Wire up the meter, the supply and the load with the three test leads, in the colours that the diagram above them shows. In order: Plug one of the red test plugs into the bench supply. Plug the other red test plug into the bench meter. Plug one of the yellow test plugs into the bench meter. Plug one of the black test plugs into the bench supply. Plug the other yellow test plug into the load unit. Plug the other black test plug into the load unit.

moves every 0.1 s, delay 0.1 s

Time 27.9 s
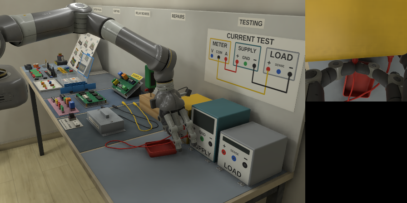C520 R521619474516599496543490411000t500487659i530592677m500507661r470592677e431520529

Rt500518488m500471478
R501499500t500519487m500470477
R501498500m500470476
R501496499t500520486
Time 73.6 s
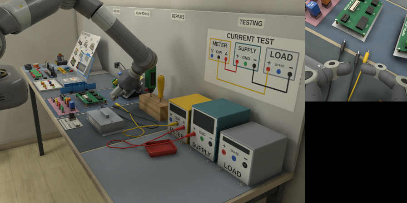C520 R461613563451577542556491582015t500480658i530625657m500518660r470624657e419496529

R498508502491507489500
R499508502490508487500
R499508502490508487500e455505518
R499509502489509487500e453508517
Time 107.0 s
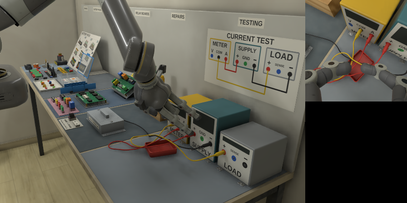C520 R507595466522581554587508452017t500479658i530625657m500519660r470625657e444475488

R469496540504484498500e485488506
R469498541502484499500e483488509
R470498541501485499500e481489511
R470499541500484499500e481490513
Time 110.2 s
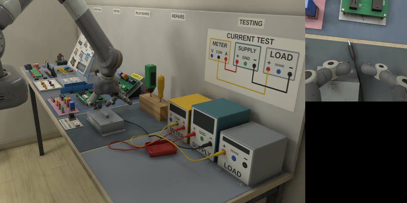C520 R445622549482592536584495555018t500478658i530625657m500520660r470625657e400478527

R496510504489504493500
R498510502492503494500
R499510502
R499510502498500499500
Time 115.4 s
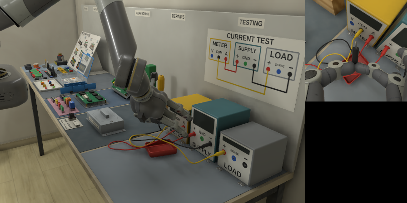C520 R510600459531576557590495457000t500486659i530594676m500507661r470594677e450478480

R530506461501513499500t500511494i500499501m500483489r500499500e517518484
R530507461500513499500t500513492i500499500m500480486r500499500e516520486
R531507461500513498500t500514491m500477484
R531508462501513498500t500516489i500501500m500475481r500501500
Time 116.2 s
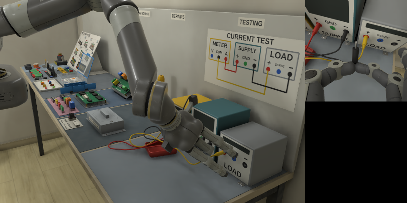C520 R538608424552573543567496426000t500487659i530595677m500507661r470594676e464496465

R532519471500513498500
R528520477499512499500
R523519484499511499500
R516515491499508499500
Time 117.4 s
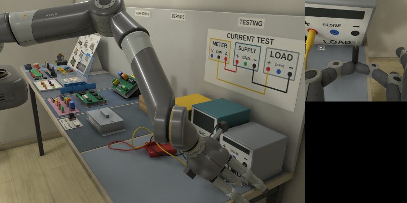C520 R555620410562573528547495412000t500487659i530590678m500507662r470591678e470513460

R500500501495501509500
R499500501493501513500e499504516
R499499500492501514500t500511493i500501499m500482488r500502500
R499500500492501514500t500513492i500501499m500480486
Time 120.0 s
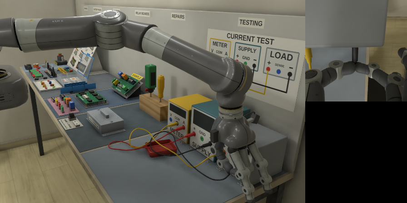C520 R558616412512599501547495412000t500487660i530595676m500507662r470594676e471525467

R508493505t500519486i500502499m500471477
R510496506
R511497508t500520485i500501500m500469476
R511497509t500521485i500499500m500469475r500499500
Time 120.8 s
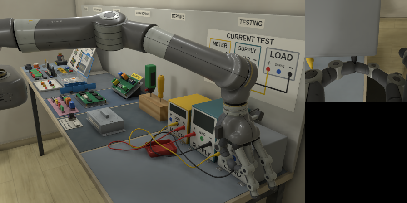C520 R561614412512599500546495411000t500486660i530596675m500506662r470596676e471526464

hold
R508497507
R506497506
R504497505
R501498503
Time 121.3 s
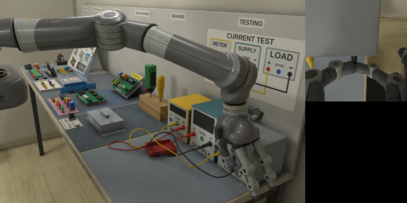C520 R561614412512599500547495412000t500486660i530595676m500506662r470595676e471525465

R499498503
R499498502t500521484
Rt500515488i500507496m500477482r500508497
R500498500t500504494i500517491m500495492r500520489
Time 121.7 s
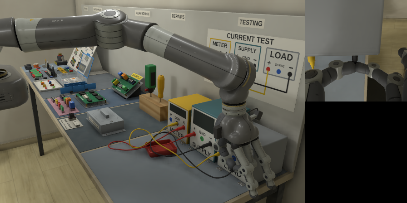C520 R560614413513599501547495412000t500487660i530595676m500507663r470595676e471524466

Rt500496497i500521487m500508497r500526483
R499498499t500494498i500518488m500510498r500521485
Rt500494499i500514489m500510500
Rt500496500m500505501
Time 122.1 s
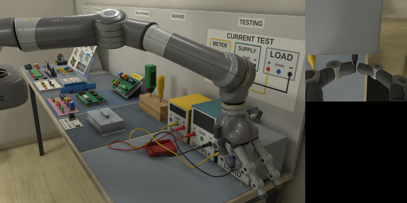C520 R560614413513599501547495412008t500483658i530618663m500514659r470623659e471524466

R500500501t500499500i500505496m500501500
hold
R497496499501500498500m500499500
R494491496503499495500m500501500
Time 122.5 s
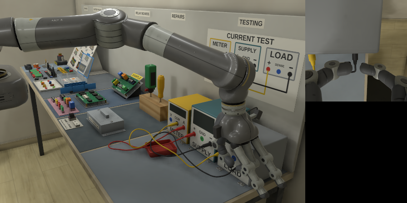C520 R560614413514599501547495412013t500481658i530625657m500517660r470625657e471524466

R489484493506498491500m500501500
R483479490509498487500t500496500m500504500e493466506
R478474487512498482500t500487501m500512500
R476472486514498479500t500482503m500520506
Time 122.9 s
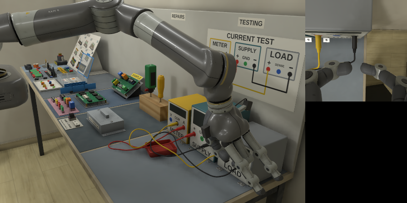C520 R554606409530595513548496413017t500479658i530625657m500520660r470625657e469513469

R474471484514498480500t500481508m500519509
R473471484512498482500t500487507
R476473485510498487500t500493505e491472472
R479476487508498491500e493481476
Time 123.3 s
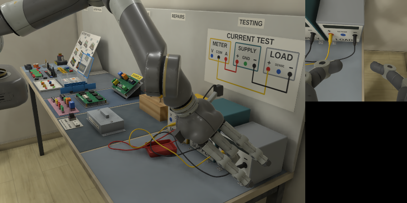C520 R543593403556578530550498413057t500459665i530625657m500540668r470625657e464492459

R485484490505498495500
R490490494503499499500
hold
R499499500
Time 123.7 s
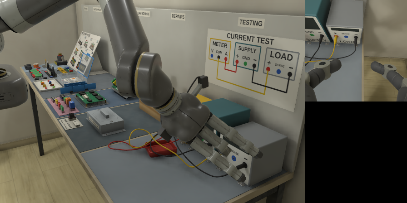C520 R537586399560572536551500414059t500458667i530625657m500540669r470625657e461486452

R500500500t500499500
hold
hold
hold
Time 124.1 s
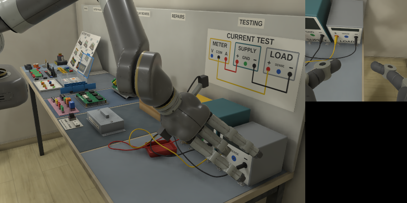C520 R537586399560572536551500414060t500457667i530625657m500540669r470625657e461485452

hold
hold
hold
hold
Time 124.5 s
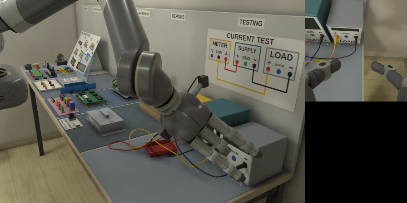C520 R537586399560572536551500414060t500457667i530625657m500540669r470625657e461485452

hold
hold
hold
hold
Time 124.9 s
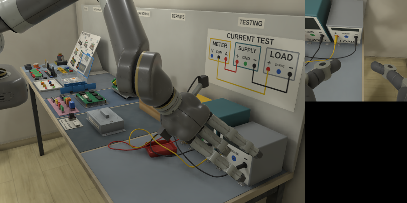C520 R537586399560572536551500414060t500457667i530625657m500540669r470625657e461485452

done
